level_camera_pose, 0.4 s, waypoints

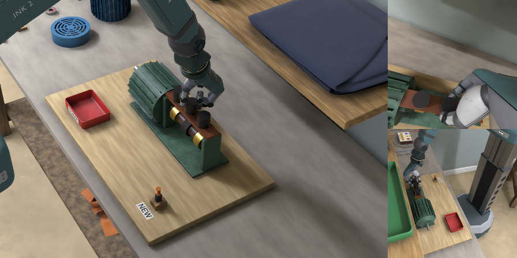R 28 961 1129, -40 91 12, 91 37 21, 14, tips 15 26 124, 16 67 125, 6 44 71. Camera 1979, 2 68 74, 100 -3 0
R507740532460591512591537521014t500500500i500500500m500500500

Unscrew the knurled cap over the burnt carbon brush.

R507740533476593472562537569000t504523493i503478493m500500496
